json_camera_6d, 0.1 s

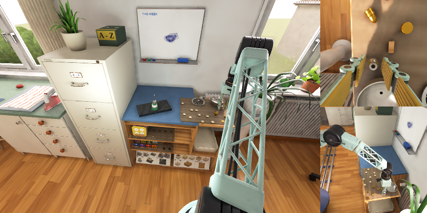R 575 5 1247, 0 79 62, -98 -14 17, 42. Base. Camera 817, 0 -79 -62
{"arm": {"position": [0.575, 0.005, 1.247], "rotation": [-0.219, 0.602, -0.768, -0.976, -0.135, 0.172], "gripper": 0.042}, "base": [0.000, 0.000, 0.000]}

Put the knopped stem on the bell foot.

{"arm": {"position": [0.575, 0.005, 1.247], "rotation": [-0.219, 0.603, -0.767, -0.976, -0.135, 0.172], "gripper": 0.015}, "base": [0.000, 0.000, 0.000]}
